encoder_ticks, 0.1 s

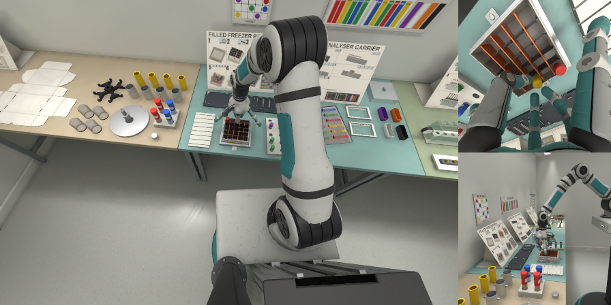R joints -11 43 100 0 37 21, 595 109 78, 0 0 -100, 99 -17 0, 26, tips 0 -21 147, 109 -35 133, 12 17 147, -12 17 147, -109 -35 133. Torso joints 779. Base. Camera 7 185 855, 45 -2 -89, -5 -100 0
1918,2532,3190,2050,2466,2286,26,0,-21,147,109,-35,133,12,17,147,-12,17,147,-109,-35,133,779,0,0,2048

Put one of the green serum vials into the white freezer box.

1957,2476,3268,2051,2445,2247,26,0,-21,147,112,-36,129,12,17,147,-13,17,147,-112,-36,129,779,0,0,2048
